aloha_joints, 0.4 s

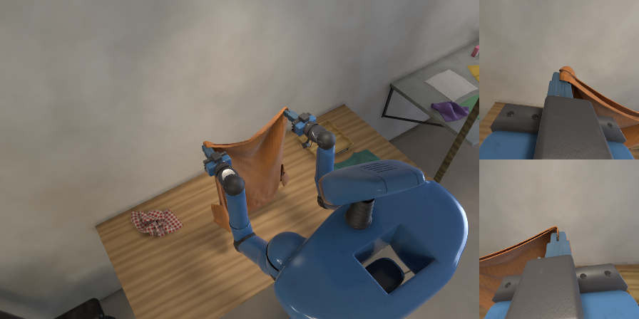R joints 1 38 134 7 -86 -1, 633 -195 1531, 99 11 -7, 11 -99 0, 3. L joints -1 41 133 0 -88 0, 636 201 1549, 100 -3 -7, -3 -100 0, 2. Torso joints 837. Base. Camera -347 618 2741, 56 -32 -77, -53 -85 -3
[-0.023, 0.718, 2.330, 0.005, -1.543, 0.004, 0.02, 0.009, 0.662, 2.345, 0.116, -1.505, -0.019, 0.03, 0.837, 0.000, 0.000, 0.000]

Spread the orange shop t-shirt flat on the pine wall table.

[0.011, 0.692, 2.338, 0.092, -1.526, -0.007, 0.00, 0.013, 0.693, 2.340, 0.102, -1.532, -0.014, 0.00, 0.837, 0.000, 0.000, 0.000]
